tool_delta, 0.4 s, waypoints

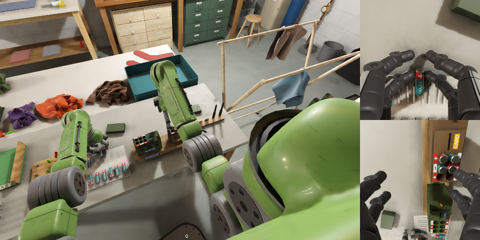R -58 618 503, 0 100 0, 39 0 -92, 100, tips 18 -58 147, 18 58 146, -18 58 146, -18 -58 146. L -406 755 419, -4 99 10, 92 0 39, 16, tips 18 16 146, 18 -16 146, -18 -16 147, -18 16 147. Base. Camera 1624, 0 79 62, 100 0 0

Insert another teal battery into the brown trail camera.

R500500500500500500500t500500500i500500500m500501500r500500500 L498500499500500500499t500500500i500500500m500500499r500500499 B500500500
